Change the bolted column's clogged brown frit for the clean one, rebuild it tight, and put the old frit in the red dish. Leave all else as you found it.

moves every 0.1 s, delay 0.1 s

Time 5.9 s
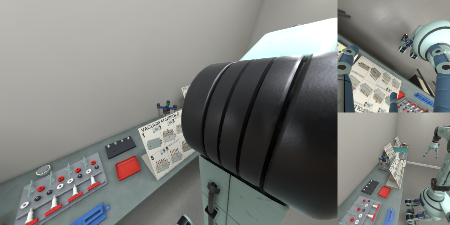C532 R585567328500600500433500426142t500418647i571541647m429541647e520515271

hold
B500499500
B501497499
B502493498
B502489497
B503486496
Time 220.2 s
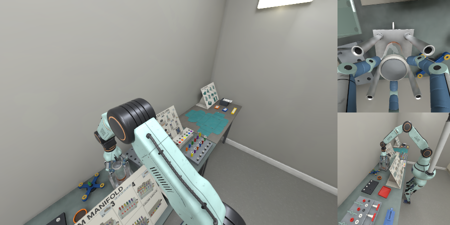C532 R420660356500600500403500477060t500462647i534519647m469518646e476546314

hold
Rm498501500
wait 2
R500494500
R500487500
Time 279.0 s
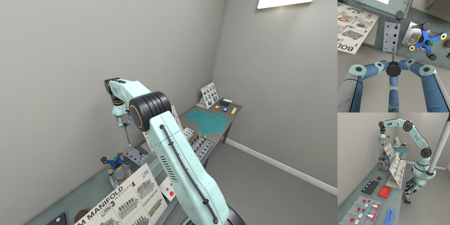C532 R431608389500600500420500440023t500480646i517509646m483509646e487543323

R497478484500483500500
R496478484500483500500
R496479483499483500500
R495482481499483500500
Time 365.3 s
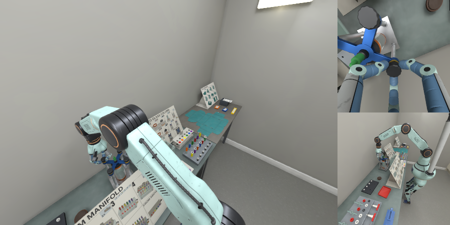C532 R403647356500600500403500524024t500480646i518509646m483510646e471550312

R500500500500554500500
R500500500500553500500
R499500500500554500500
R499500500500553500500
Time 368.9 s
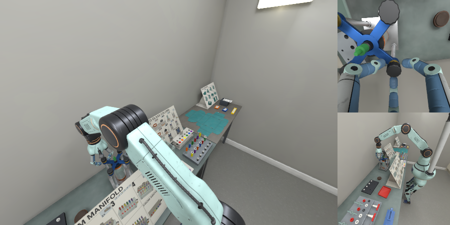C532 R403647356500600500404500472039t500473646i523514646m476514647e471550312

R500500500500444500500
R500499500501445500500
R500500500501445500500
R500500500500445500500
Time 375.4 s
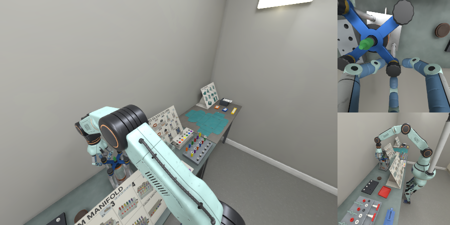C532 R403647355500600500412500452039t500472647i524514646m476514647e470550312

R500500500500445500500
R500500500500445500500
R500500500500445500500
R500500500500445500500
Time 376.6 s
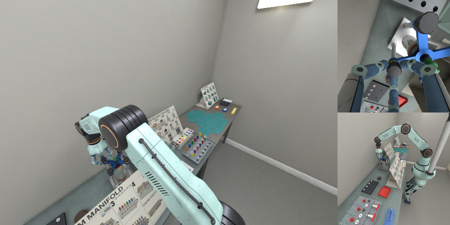C532 R403647356500600500570500429026t500480648i519511647m482510648e470550312

R500501500500523500500t500512494i486492492m515491491
R500500500500544500500t500514493i484491491m517490490
R500500500500553500500i484492492m516490491
R500500500500554500500
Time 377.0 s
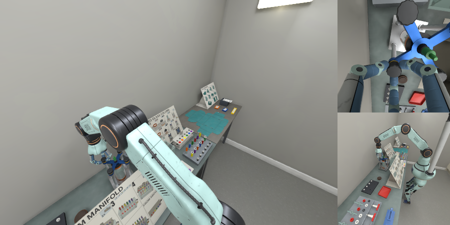C532 R403647355500600500533500406023t500481646i518510646m484510646e470550312

R500499500500555500500
R500499500500555500500
R500499500500555500500
R500499500500555500500
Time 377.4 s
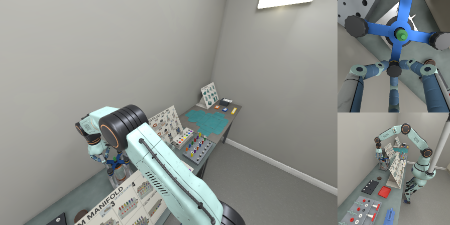C532 R403647356500600500453500412023t500481646i518510646m484510646e470550312

R500500500500555500500
R500500500500556500500
R500499499500555500500
R500499499500555500500
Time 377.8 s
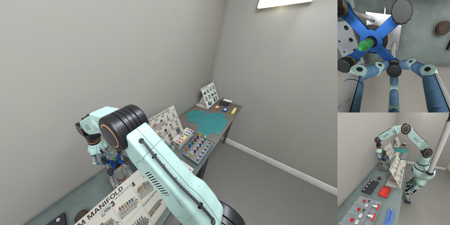C532 R403647356500600500403500476023t500481646i518510646m484510646e470550312

R499500500499555500500
R499500500499555500500
R499499500500554500500i484493492m515489491
R499499500500555500500
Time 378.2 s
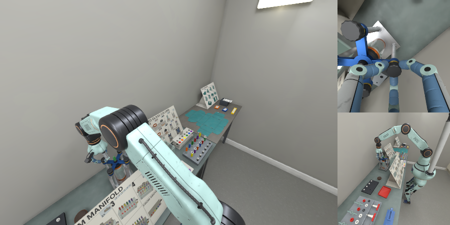C532 R403647356500600500416500555023t500481646i518510646m483510646e470550312

R499500500500555500500
R499500500500555500500
R499499500500555500500
R499499500500555500500
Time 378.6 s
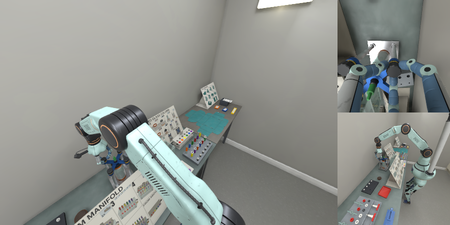C532 R403647355500600500484500599023t500480646i517510646m483509646e470550312

R499500501500555500500
R499499501501555500500
R500499501501555500500
R500500500500555500500i486493493
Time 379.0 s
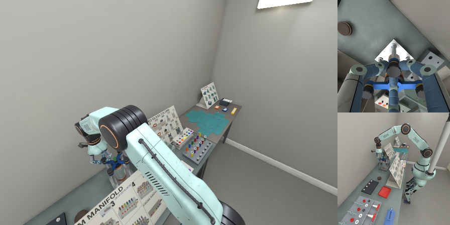C532 R403647355500600500562500578023t500481646i517510645m483509646e470551312

R500500501500555500500
R500499501500555500500
R500499500501555500500
R500500500501552500500t500510496i489494495m512492494
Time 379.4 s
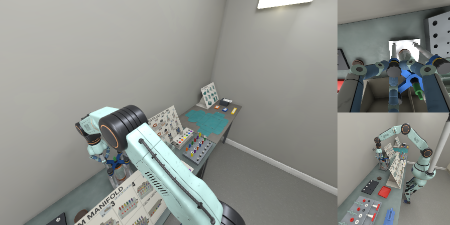C532 R403647356500600500600500507023t500481646i517510646m483509646e470550312

R500500501500535500500t500503499i496498499m504497499
R500499501500512500500t500499500i501500500m499500500
R500500500500482500500t500497500i503502500m497501500
R500500500500458500500t500495499i504502499m496502499
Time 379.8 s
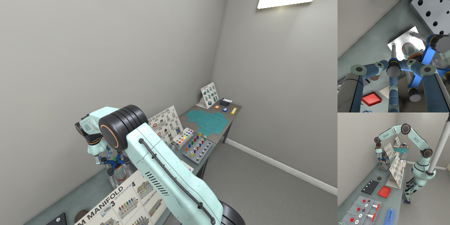C532 R403647356500600500596500471027t500479647i518511646m481510647e470550312

R500500500500447500500t500493500i506503500m495504499
R500500500500444500500i504502501
R500500500500444500500t500497500
R500500500500445500500m499501500
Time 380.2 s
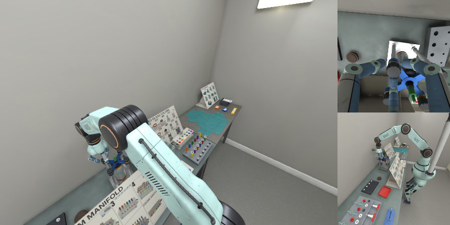C532 R403647356500600500588500548039t500472646i524514646m476513646e470550312

R500500500500445500500
R500500500500445500500
R500500500500444500500
R500500500500445500500
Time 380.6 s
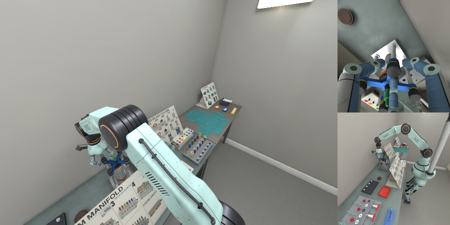C532 R403647356500600500523500597040t500472646i524514647m476514646e470550312

R500500500500445500500
R500500500500445500500
R500500500500445500500
R500500500500445500500
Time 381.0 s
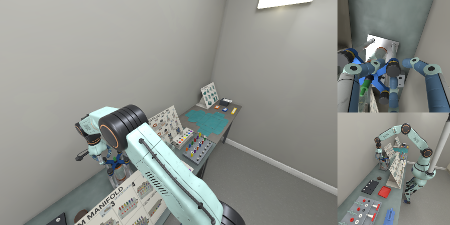C532 R403647356500600500444499583040t500472646i524514647m476514646e470550312

R500500500500445499500
R500500500500445499500
R500500500500445500500
R500500500500446500500
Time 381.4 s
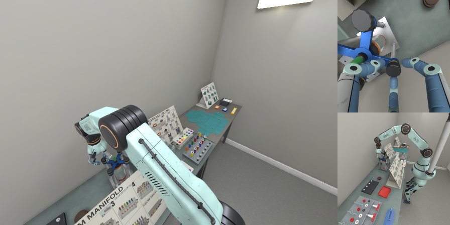C532 R403647356500600500401500513040t500472646i524514647m476514646e470550312

R500500500500445500500
R500500500500445500500
R500500500500445500500
R500500500500444500500
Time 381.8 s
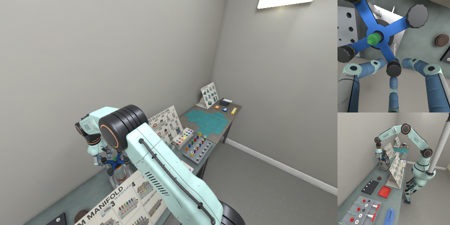C532 R403647356500600500423500436040t500472646i524514647m476514646e470550312

R500500500500444500500
R500500500500445500500
R500500500500446500500
R500500500500445500500t500504501i495497500m503498501
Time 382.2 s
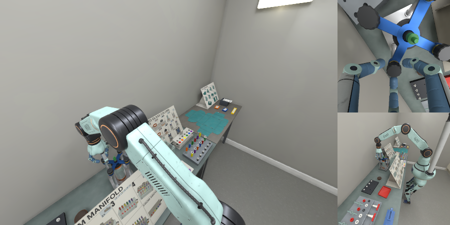C532 R403647356500600500507500400040t500472646i524514647m476514646e470550312

R500500500500444500500
R500500500500448500500t500504500m504498500
R500500500500468500500t500506500i495497500m505497500
R500500500500489500500t500506500i495497500m505497500
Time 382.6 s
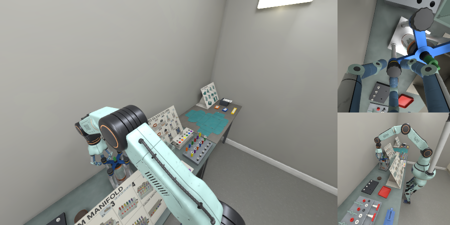C532 R403647356500600500567500426031t500476647i520511647m479512647e470550312

Rt500505500i498499500m505498500
Rt500501499i498498499m502499499
R500500500500504500500t500506497i491494496m508496496
R500501500500522500500t500512494i484490491m515491492
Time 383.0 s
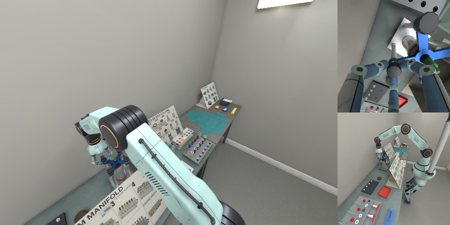C532 R403647356500600500570500428026t500479647i518511647m481511647e470550312

R500500500500542500500t500513494i483490491m515491492
R500500500500551500500
R500500500500552500500t500514494i481491490m516490491
R500500500500553500500t500515493i479489488m518488489
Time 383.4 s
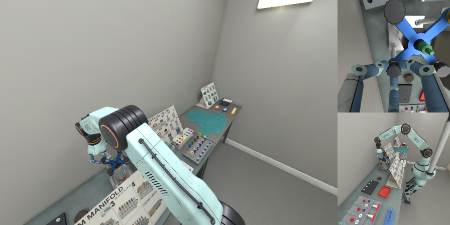C532 R403647356500600500516500401024t500481646i518509647m483510646e470550312

R500500500500553500500t500517492i477488487m520487488
R499499500500553500500
R499499500500553500500
R500500500500553500500
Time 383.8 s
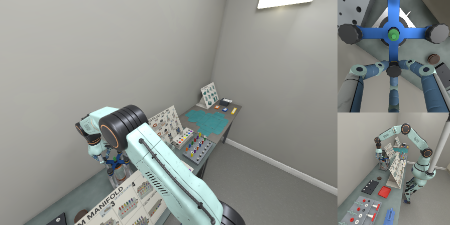C532 R403647356500600500440500420023t500481646i518509647m483510646e470550312

R500500500500553500500
R499499500500553500500
R499499500500553500500
R500500500500553500500
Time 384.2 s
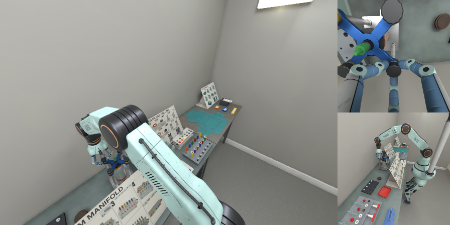C532 R403648355500600500400500497023t500481646i517509647m483510646e470550312

R500500500500553500500i477490487m519487489
R499499500500552500500
R499499500500553500500
R500500500500553500500
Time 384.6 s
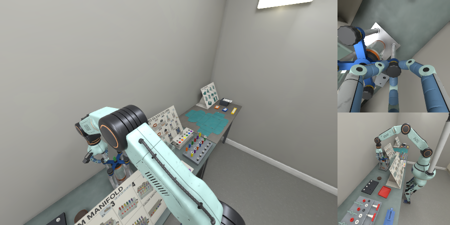C532 R403648355500600500422500562023t500481646i517510647m483509646e470550312

R500500500500553500500
R500499500500552500500
R500500500500553500500
R500500500500553500500
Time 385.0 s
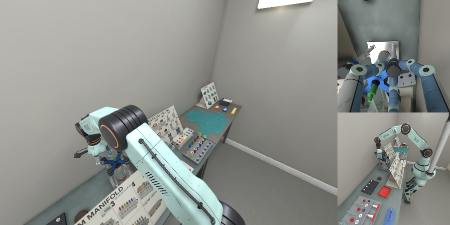C532 R403648355500600500489500599023t500481646i517510647m483510646e470550312

R500499500500549500500
R500500500500531500500
hold
Rt500512495i484492492m514491492
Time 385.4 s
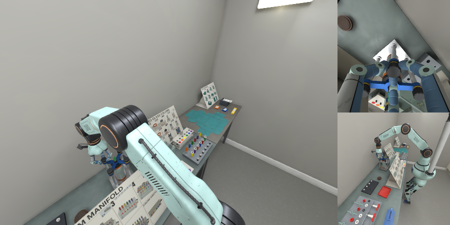C532 R403648355500600500545500589023t500481646i517510647m483510646e470550312

R500499500500500500500
hold
R500500500500504500500
R500500500500522500500
R500500500500538500500
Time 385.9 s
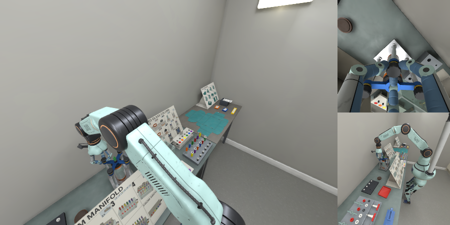C532 R403648355500600500552500586023t500480646i517510647m482510646e470550312

R500500500500529500500
Rt500513494i483491491m515490492
Rt500512494i484492491m514491492
hold
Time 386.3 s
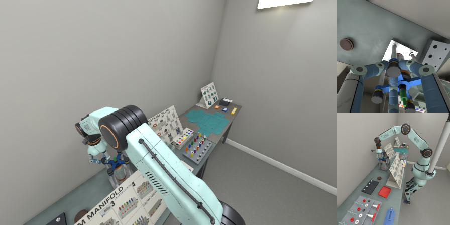C532 R403648355500600500577500564023t500481646i517510647m482510646e470551312

R500500500500504500500
R500499500500522500500
R500499500500538500500
R500500500500529500500
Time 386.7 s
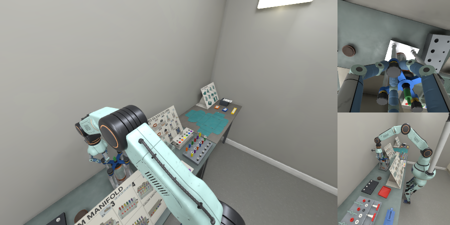C532 R403648355500600500589500546023t500481646i517510646m482510646e470550312

Rt500513495i483491491m515490492
Rt500512495i484492492m514490492
hold
R500499500500504500500
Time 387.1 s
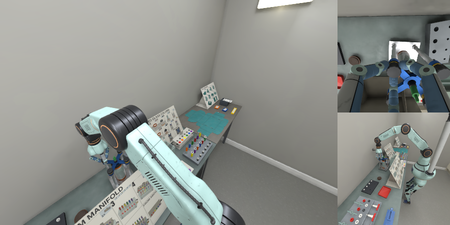C532 R403648356500600500596500530023t500481646i517510646m482510646e470551312

R500499500500522500500
R500500500500538500500
R500500500500529500500
Rt500513494i483491491m515490492
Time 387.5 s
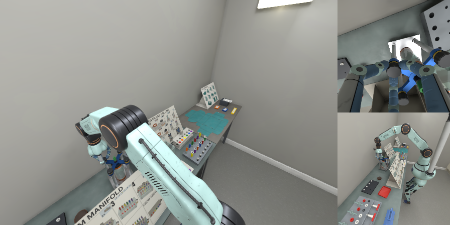C532 R403648356500600500600500494023t500481646i517510646m482510646e470550312

Rt500512495i484492492
hold
R500499500500502500500
R500499500500512500500
R500499500500521500500t500509496i488494494m511493495
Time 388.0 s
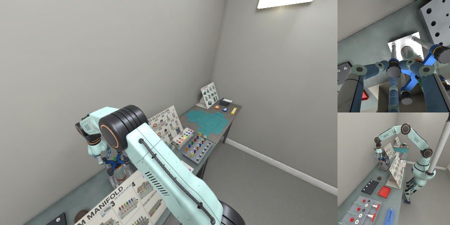C532 R403648356500600500599500489024t500481646i517510647m482510646e470550312

R500499500500519500500t500503499i496498499m504497499
R500499500500507500500t500499500i501501500m499500500
R500499500500481500500t500497500i503502500m497501500
R500500500500457500500t500495499i504502499m496502499
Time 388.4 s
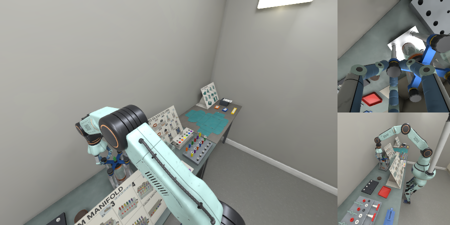C532 R403647356500600500596500471027t500479647i518511647m481510647e470550312

R500500500500447500500t500493499i506503499m495504499
R500500500500445500500t500495500i505502500
R500500500500445500500i503501500m498502500
R500501500500445500500
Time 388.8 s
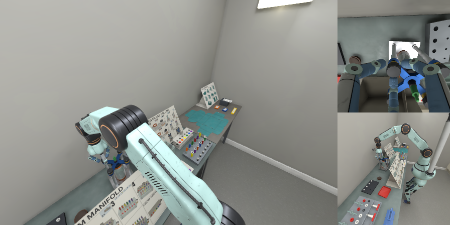C532 R403647356500600500592500538038t500473646i523514646m477513646e470550312

R500500500500444500500
R500500500500445500500
R500500500500445500500
R500500500500445500500
